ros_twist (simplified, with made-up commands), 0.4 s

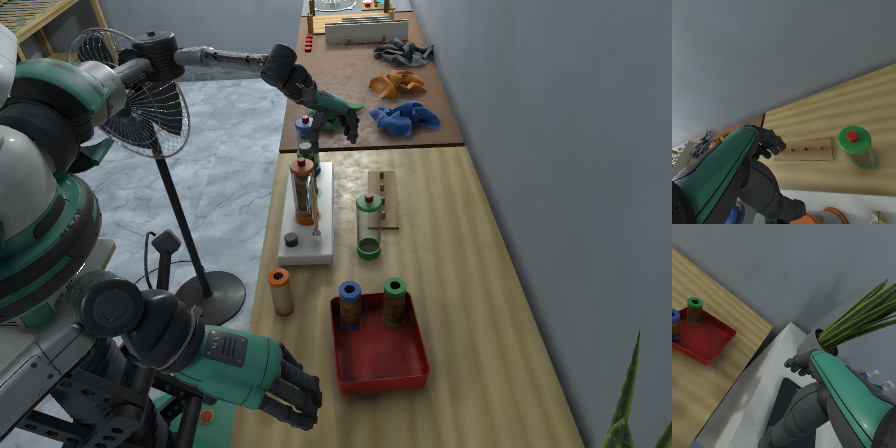R 421 -251 304, 0 0 -100, 100 0 0, 96, tips 15 -12 123, 21 106 124, 4 106 125, -13 107 122, -28 104 102. L 502 379 253, -1 0 -100, -89 -45 1, 76, tips 15 -1 124, 21 -92 126, 4 -92 126, -12 -93 122, -28 -94 107. Base. Camera 532 -521 806, -3 75 -66, 100 0 -4

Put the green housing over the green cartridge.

right_twist: {linear: {x: 0.000, y: 0.000, z: 0.000}, angular: {x: 0.00, y: 0.00, z: 0.00}}
right_gripper: {position: 0.096}
right_thumb: {thumb_x: 0.000, thumb_y: 0.000, thumb_z: 0.000}
right_index: {index_x: 0.000, index_y: 0.000, index_z: 0.000}
right_middle: {middle_x: 0.000, middle_y: 0.000, middle_z: 0.000}
right_ring: {ring_x: 0.000, ring_y: 0.000, ring_z: 0.000}
right_little: {little_x: 0.000, little_y: 0.000, little_z: 0.000}
left_twist: {linear: {x: 0.136, y: -0.177, z: -0.074}, angular: {x: 0.00, y: -0.01, z: 0.54}}
left_gripper: {position: 0.076}
left_thumb: {thumb_x: 0.000, thumb_y: 0.000, thumb_z: 0.000}
left_index: {index_x: 0.000, index_y: 0.000, index_z: 0.000}
left_middle: {middle_x: 0.000, middle_y: 0.000, middle_z: 0.000}
left_ring: {ring_x: 0.000, ring_y: 0.000, ring_z: 0.000}
left_little: {little_x: 0.000, little_y: 0.000, little_z: 0.000}
cmd_vel: {linear: {x: 0.000, y: 0.000}, angular: {z: 0.000}}
